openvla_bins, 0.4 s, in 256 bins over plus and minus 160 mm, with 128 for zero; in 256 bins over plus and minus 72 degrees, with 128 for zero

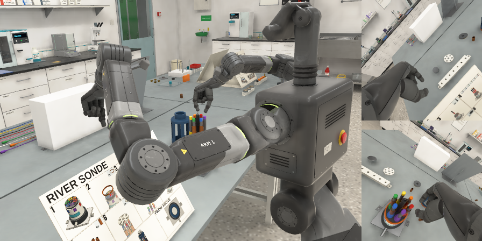R 88 -48 1236, -8 97 24, -87 -19 46, 10, tips 15 29 125, 15 65 125, 7 43 74, -10 40 66, -21 39 59. L -213 10 850, 4 94 34, 69 22 -69, 9, tips 15 -30 124, 15 -65 125, 6 -43 74, -10 -40 66, -22 -39 60. Base. Camera 626, -3 -94 -34

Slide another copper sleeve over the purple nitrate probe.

136 167 184 133 123 121 26 128 128 128 128 128 128 128 128 128 128 128 128 128 128 128 128 128 128 128 128 128 25 128 128 128 128 128 128 128 128 128 128 128 128 128 128 128 128 128 128
